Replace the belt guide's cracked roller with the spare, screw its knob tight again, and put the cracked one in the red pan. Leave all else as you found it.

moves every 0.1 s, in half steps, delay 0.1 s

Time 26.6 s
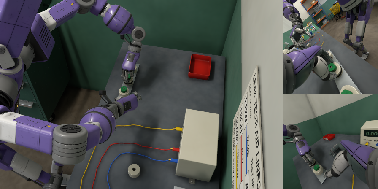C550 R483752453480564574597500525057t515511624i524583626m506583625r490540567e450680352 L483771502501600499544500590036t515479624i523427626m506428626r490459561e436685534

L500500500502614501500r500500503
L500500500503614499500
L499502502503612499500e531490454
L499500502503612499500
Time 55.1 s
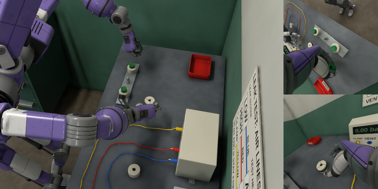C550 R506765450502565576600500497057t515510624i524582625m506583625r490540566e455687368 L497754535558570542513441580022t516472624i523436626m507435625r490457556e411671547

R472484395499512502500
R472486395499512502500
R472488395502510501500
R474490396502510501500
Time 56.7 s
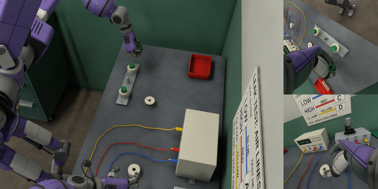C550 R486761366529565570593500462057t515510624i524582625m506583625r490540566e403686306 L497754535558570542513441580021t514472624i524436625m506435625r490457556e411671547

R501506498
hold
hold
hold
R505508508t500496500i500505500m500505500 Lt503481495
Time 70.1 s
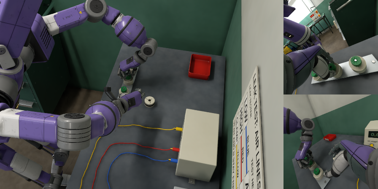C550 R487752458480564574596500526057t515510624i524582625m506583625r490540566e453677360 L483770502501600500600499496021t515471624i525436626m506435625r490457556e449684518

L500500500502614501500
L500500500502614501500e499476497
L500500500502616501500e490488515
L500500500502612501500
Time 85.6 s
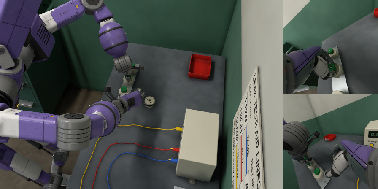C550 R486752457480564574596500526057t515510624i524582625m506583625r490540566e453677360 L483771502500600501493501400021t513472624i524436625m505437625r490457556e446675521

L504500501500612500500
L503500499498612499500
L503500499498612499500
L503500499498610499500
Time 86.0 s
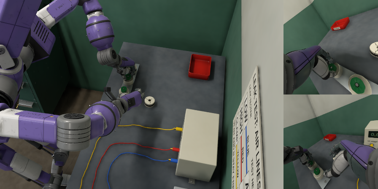C550 R486752458480564574596500526057t515510624i524582625m506583625r490540566e453677360 L483771503500600501422501437021t515473624i524437625m505438625r490457556e435672533

L501500498498592499500e433502547
L501500498498566499500e448514536
L501500498498536499500
hold
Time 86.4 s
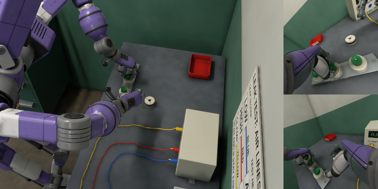C550 R487752458480564574597500526057t515510624i524582625m506583625r490540566e453677360 L483771503500600502400500499021t516473624i524436625m505438625r490457556e421672543

Lt503475492i498511497m501510496
Lt502479493i498509497m501508496
Lt502483495i498508498m500507497
L501500498497498501500t500494499i499503499m499503499
L501500498497492501500t499500500i501500500m499500500
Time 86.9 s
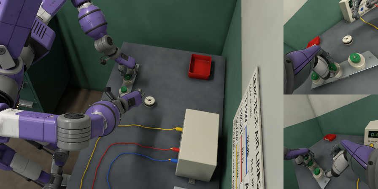C550 R487752458480564574597500526057t515510624i524582625m506583625r490540566e453677360 L483771503501600501400500505021t516473624i524436625m506437625r490457556e420672543

L501500498498476499500t500501500i500499500m500499500
L501500498498458499500t500501500i500498500m500498500
L501500498500428500500t501501500i500497500m500498500
L501500498500402500500t501504500i500494500m500493500r500501502
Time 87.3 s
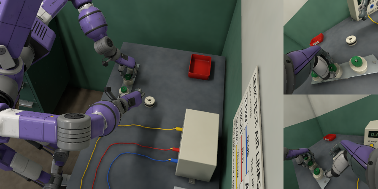C550 R487752458480564574597500526057t515510624i524582625m506583625r490540566e453677360 L483771503500600500401500488026t515476625i524434625m505436625r490457556e421673543

L501500498500390500500i500496500r500501505
L500502500500386500500t500502500m501495500r500501505
L498502499500384500500i499499500r500501505
L498500499502386501500t500499500r500501505
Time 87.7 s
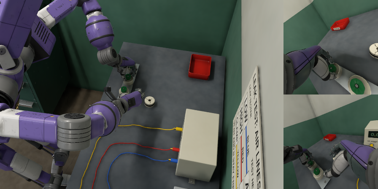C550 R487752458480564574597500526057t515510624i524582625m506583625r490540566e453677360 L484771503500600500437500422035t515479625i524429625m506429625r490458560e436675532

Re500502500 L500500500502388501500r500502504e548524448
L501500498500388500500r500501503
L500500500500386500500
L500500500500388500500e520530476
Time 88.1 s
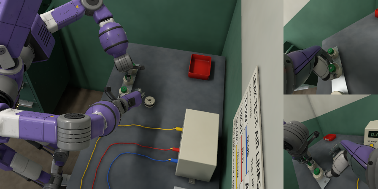C550 R487752458480564574597500526057t515510624i524582625m506583625r490540566e453677360 L483771503501600500516500401035t515478625i523429625m506428625r490460565e447679521

R500500500 L501500498500388500500
L500502500497390501500
L500500500498388499500e498528506
L500500500500390500500
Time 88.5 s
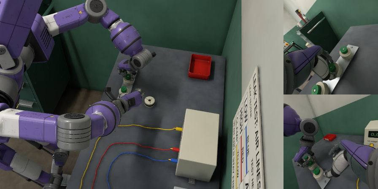C550 R487752458480564574597500526057t515510624i524582625m506583625r490540566e453677360 L483771502501600500584500446035t515478625i523429625m506428625r490460566e450685517

L500500500500390500500
L500500500498390499500
L499500502498390499500
L499500502498386499500e459484551
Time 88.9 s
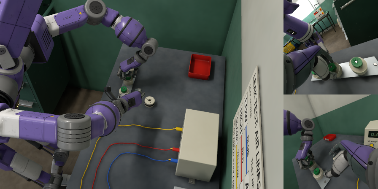C550 R487752458480564574597500526057t515510624i524582625m506583625r490540566e453677360 L483771502500600501597500524035t515478625i523429625m506428625r490460566e447689522

L499500502498390499500
L499500502499388497500e440474563
L497502501501388498500
L497500501498386499500
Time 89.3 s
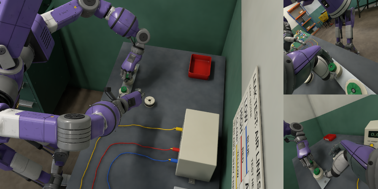C550 R487752458480564574596500526057t515510624i524582625m506583625r490540566e453677360 L484771502500600501547499588035t515478625i523429625m506428625r490460566e437685533

L498500499498388499500
L498500499499392497500
L497500497499408497500
L497498497499430497500
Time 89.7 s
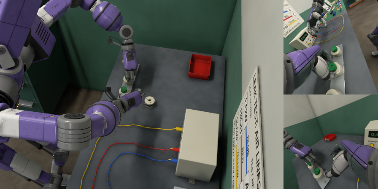C550 R487752458480564574596500526057t515510624i524582625m506583625r490540566e453677360 L484771503499600501465499594035t515478625i523429625m506428625r490460566e421681544

L499498497499460497500
hold
L498500499500498500500
hold
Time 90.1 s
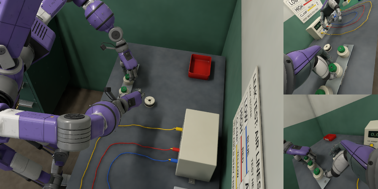C550 R487752457480564574596500526057t515510624i524582625m506583625r490540566e453677360 L483771502500600500437500577035t515478625i523429625m506428625r490460566e418676545

hold
Lt500496500i500502501m500503500
L501502498500502500500t500494500i500504501m500505500
Lt499494500i500505500m500505500
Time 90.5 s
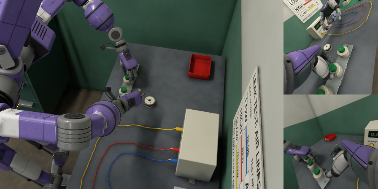C550 R487752458480564574597500526057t515510624i524582625m506583625r490540566e453677360 L483771502500600500436500577032t516476625i523429626m506430625r490460566e418675545

L500500500500502500500t499499500i500507500m500505500
L500498500500506500500i500507500m500505500
L500500500500510500500i500502500m500506500e493514506
L500502500500524500500t500493499i500505499m500502499
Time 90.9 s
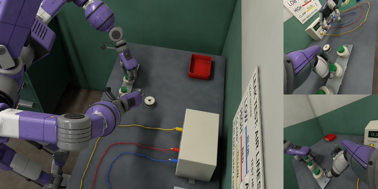C550 R487752458480564574597500526057t515510624i524582625m506583625r490540566e453677360 L483771502500600500439500579025t515476625i524435627m506436626r490460566e418676545

L499502502500544500500t502481495i499509497m500506497r500500498
L499502502502574501500t503472491i498514495m499510495r500500497
L499500502502600501500t502473491i498515495m499511495
L500500500499610502500t502472490i497518494m500513494r500500497
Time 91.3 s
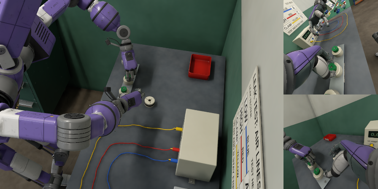C550 R487752458480564574597500526057t515510624i524582625m506583625r490540566e453677360 L483771502500600501477499597021t516472624i524435626m506436625r490460564e421681545

L500500500499612502500m500513494r500500497
L500500500500614500500
L500500500502612501500r500500497e569514432
L500500500502612501500
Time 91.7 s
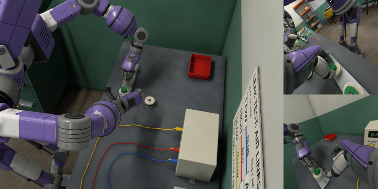C550 R487752458480564574597500526057t515510624i524582625m506583625r490540566e453677360 L483771502501600500556500583021t516472624i524435626m506436625r490460560e438684533

L500500500502614501500
L501500503502612501500r500499498
L501500503503612499500
L501500503503614499500e519482467
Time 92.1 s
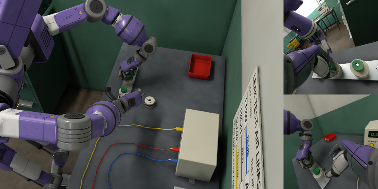C550 R487752458480564574596500526057t515510624i524582625m506583625r490540566e453677360 L483771502500600500599500514021t515472624i524435626m505436625r490459558e449685519

L501500503502612501500t501473490r500499499
L501500503500612500500e504474489
L501500503500612500500e493478508
L502500501501610498500
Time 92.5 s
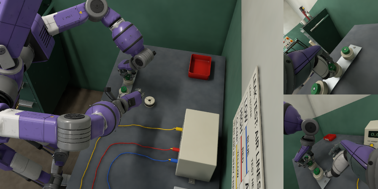C550 R487752458480564574596500526057t515510624i524582625m506583625r490540566e453677360 L483771502500600500576500435021t514472624i524435626m505436625r490458556e452680514

L502500501501610498500e483478523
L502500501500614500500e471488542
L504500501500610500500
L504500501500612500500e460482549
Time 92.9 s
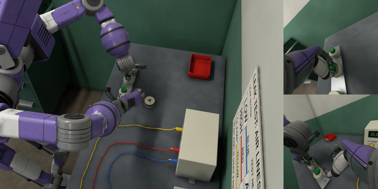C550 R487752458480564574596500526057t515510624i524582625m506583625r490540566e453677360 L483771502500600500504500400021t513472624i524436626m505437625r490458556e448677520

L502500501500612500500t505472490i498516494r500499499
L502500501500614500500
L502500501500612500500
L503500499498610499500
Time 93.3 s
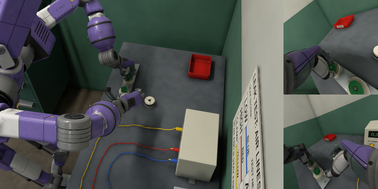C550 R487752458480564574596500526057t515510624i524582625m506583625r490540566e453677360 L483771503500600501428500430021t514473625i524437626m505437625r490457555e438673531

L503500499498608499500
L500500500501588498500
L500500500501566498500e454504530
L501500498500536500500
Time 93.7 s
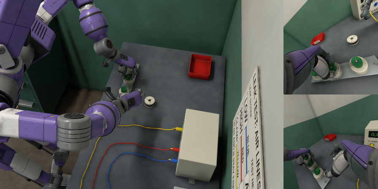C550 R487752458480564574596500526057t515510624i524582625m506583625r490540566e453677360 L483771502500600501400500494021t515473625i524437626m505437625r490457555e423671541

hold
Lt504471489m500511495
L500498500498500499500
hold
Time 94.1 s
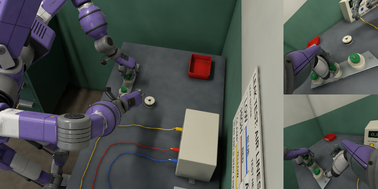C550 R487752458480564574597500526057t515510624i524582625m506583625r490540566e453677360 L483771502500600501400500505021t515473624i524437626m505437625r490457555e420672543

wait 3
L503498499
hold
hold
L503498499500498500500t501485496i498509497m500506498
L501498498500494500500t500499500i500501500m500501500
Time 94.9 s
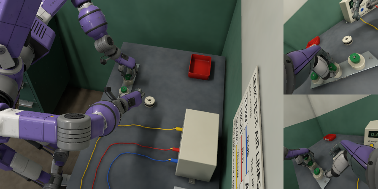C550 R487752458480564574596500526057t515510624i524582625m506583625r490540566e453677360 L483771503500600500400500505021t515473624i524436626m506437625r490457555e420672543

L501498498500484500500t500501500i500499500m500499500
L501498498500468500500t501501500i500498500m500498500
L501500498500434500500t501501500i500498500m500498500
L500500500500404500500t501501500i500497500m500497500
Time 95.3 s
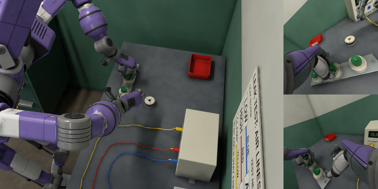C550 R487752458480564574597500526057t515510624i524582625m506583625r490540566e453677360 L483771502500600500400500492026t514476625i524435626m506435625r490457555e421673543

L500502500500390500500t501504500i500493500m500494500r500502504
L500502500502386501500t501503500r500503506
L500500500502386501500t500501500i499496500r500502508
L498500499502386501500i499499500m501498500
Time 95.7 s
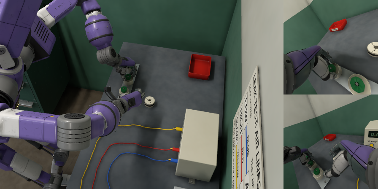C550 R487752458480564574597500526057t515510624i524582625m506583625r490540566e453677360 L484771502501600499433500426035t515479625i524429626m506430625r490459559e436674533

L498502499502386501500r500500504e548522448
L500502500500386500500
L499500502499388502500r500500502
L498500499499386502500e524530471
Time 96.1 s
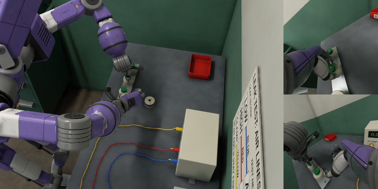C550 R487752458480564574597500526057t515510624i524582625m506583625r490540566e453677360 L484771502501600500510500400036t515479625i523428626m507428625r490460565e447678521

L498500499500388500500
L500500500500390500500
L502500501500390500500e502532501
L500502500500390500500
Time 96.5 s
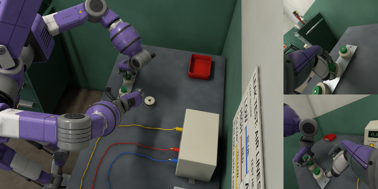C550 R487752458480564574597500526057t515510624i524582625m506583625r490540566e453677360 L483771502501600500581499442036t515479625i523428626m507428625r490459566e450684517

L499500502498390499500
L499498502498388499500
L499500502498388499500
L500502500498390499500e462492548
